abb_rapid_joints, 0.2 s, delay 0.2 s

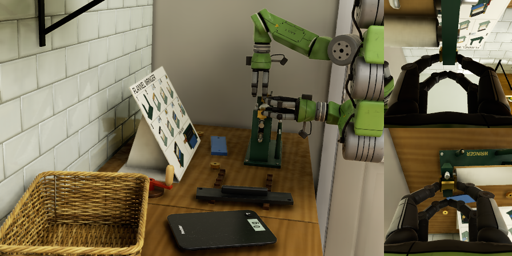R joints -5 24 55 29 124 142 9, 614 -157 1080, -3 0 -100, -50 87 2, 26, tips 18 -20 146, 18 21 146, -18 5 141, -18 -5 141. L joints -60 -4 7 93 53 109 138, 472 25 1092, 87 50 2, -50 87 0, 26, tips 19 21 146, 18 -21 146, -18 -6 141, -18 5 141. Torso joints 835. Base. Camera -362 1396 1442, 61 -74 -26, -76 -64 5
T_ROB_R: MoveAbsJ [-4.5,24.3,54.8,29.2,124.2,142.5,8.7], vmax, fine, tool0;
T_ROB_R: g_MoveTo 25.6;
T_ROB_R: Set_thumb [18.5,-20.4,145.9];
T_ROB_R: Set_index [18.4,21.2,146.3];
T_ROB_R: Set_middle [-18.4,5.4,140.6];
T_ROB_R: Set_ring [-18.4,-5.3,140.6];
T_ROB_L: MoveAbsJ [-59.9,-3.6,7.2,92.9,53.5,109.1,138.3], vmax, fine, tool0;
T_ROB_L: g_MoveTo 25.6;
T_ROB_L: Set_thumb [18.5,20.9,145.5];
T_ROB_L: Set_index [18.4,-20.7,145.6];
T_ROB_L: Set_middle [-18.4,-5.6,141.1];
T_ROB_L: Set_ring [-18.4,5.1,141.1];
Set_torso [835.3];
Set_base [0.0,0.0,0.0];

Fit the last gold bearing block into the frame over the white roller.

T_ROB_R: MoveAbsJ [-4.5,23.8,53.2,30.6,125.3,141.0,9.9], vmax, fine, tool0;
T_ROB_R: g_MoveTo 10.6;
T_ROB_R: Set_thumb [18.5,2.5,136.0];
T_ROB_R: Set_index [18.4,-11.3,131.7];
T_ROB_R: Set_middle [-18.4,-9.3,132.9];
T_ROB_R: Set_ring [-18.4,9.3,132.9];
T_ROB_L: MoveAbsJ [-59.9,-3.3,6.4,91.6,53.6,109.0,140.1], vmax, fine, tool0;
T_ROB_L: g_MoveTo 11.1;
T_ROB_L: Set_thumb [18.4,-1.4,136.4];
T_ROB_L: Set_index [18.4,11.5,130.6];
T_ROB_L: Set_middle [-18.4,8.1,133.0];
T_ROB_L: Set_ring [-18.4,-8.5,133.1];
